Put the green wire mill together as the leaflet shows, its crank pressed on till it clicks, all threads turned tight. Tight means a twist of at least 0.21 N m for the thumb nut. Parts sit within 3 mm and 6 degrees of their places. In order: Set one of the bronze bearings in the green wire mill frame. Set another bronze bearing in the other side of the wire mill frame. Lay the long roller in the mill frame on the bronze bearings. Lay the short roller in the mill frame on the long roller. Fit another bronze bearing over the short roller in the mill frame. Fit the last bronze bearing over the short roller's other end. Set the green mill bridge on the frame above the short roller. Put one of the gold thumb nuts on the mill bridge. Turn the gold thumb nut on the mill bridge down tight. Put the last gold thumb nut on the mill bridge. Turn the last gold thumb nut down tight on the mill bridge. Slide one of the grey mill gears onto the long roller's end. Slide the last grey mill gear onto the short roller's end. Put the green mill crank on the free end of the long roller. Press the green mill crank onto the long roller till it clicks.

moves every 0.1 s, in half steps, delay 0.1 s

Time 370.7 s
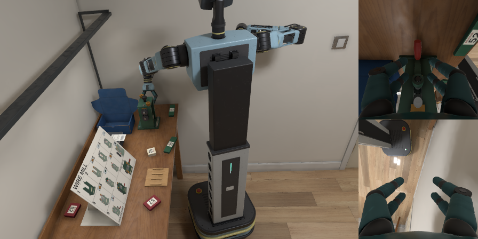C536 R579688641500600500479500598055t518465631i519536631m481535631r481464631e650637614 L425748645498590457600500495040t519528631i519472631m481473631r481528631e441662601

hold
hold
Lt500488500i500512500m500512500r500488500
Lt500487500
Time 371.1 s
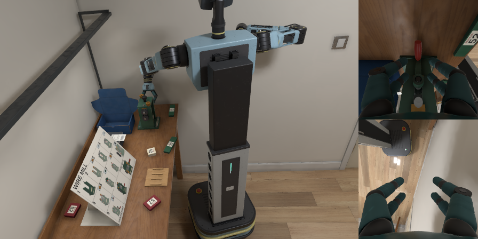C536 R579688641500600500479500598055t518465631i519536631m481535631r481464631e650637614 L425748645498591458600500495040t519528631i519472631m481473631r481528631e442662602

Lt500488500i500512500m500512500r500488500
Li500505500r500495500
Lt500498499m500502499
Lt500494498i500508497m500509497r500492497
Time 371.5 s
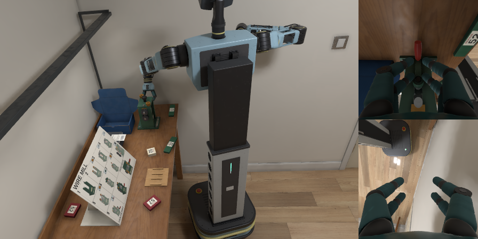C536 R579688641500600500479500598055t518465631i519536631m481535631r481464631e650637614 L425748645498591458600500495015t519515631i519484631m481485631r481516631e442662602

Lt500499500i500502500m500501500r500498500
hold
Lr500502501
hold
Lt500501500
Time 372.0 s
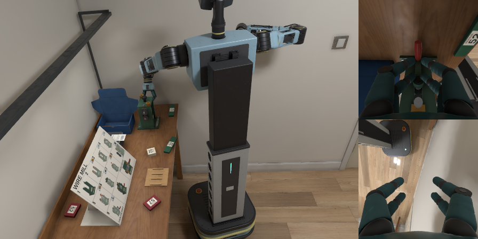C536 R579688641500600500479500598055t518465631i519536631m481535631r481464631e650637614 L425748645498591458600500495011t519514631i519486631m481487631r481514631e442662602

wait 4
L501500496
hold
hold
L501498496
hold
hold
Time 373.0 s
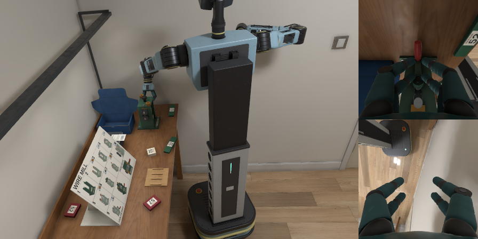C536 R579688641500600500479500598055t518465631i519536631m481535631r481464631e650637614 L425748645498591458600500495012t519514631i519486631m481487631r481514631e442662602

hold
L501498490
L501498484
L500498479
L499498477
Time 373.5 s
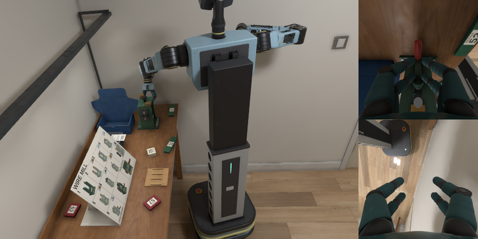C536 R579688641500600500479500598055t518465631i519536631m481535631r481464631e650637614 L425748644498591458600500495012t519514631i519486631m481487631r481514631e440662600

L500498476
L499498477
L499498480
Lm500499500
